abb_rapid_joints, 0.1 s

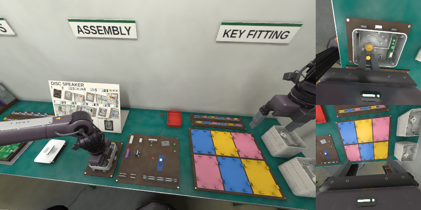R joints -11 132 16 114 -71 38 131, 413 -356 305, 0 0 -100, 0 -100 0, 110. L joints 93 71 -120 125 -66 -15 51, 331 286 32, 0 0 -100, 100 1 0, 12. Torso joints 741. Base. Camera 134 9 648, 70 8 -71, 11 -99 0
T_ROB_R: MoveAbsJ [-11.2,132.3,16.1,113.7,-71.4,37.6,130.6], vmax, fine, tool0;
T_ROB_R: g_MoveTo 110.0;
T_ROB_L: MoveAbsJ [92.7,71.3,-120.4,124.5,-66.1,-14.6,50.7], vmax, fine, tool0;
T_ROB_L: g_MoveTo 12.1;
Set_torso [741.0];
Set_base [0.0,0.0,0.0];

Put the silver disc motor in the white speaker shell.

T_ROB_R: MoveAbsJ [-11.0,132.2,16.0,113.9,-71.5,37.6,130.6], vmax, fine, tool0;
T_ROB_L: MoveAbsJ [92.7,71.4,-120.3,124.7,-66.2,-14.7,50.8], vmax, fine, tool0;
T_ROB_L: g_MoveTo 27.1;
Set_base [0.2,0.0,0.0];
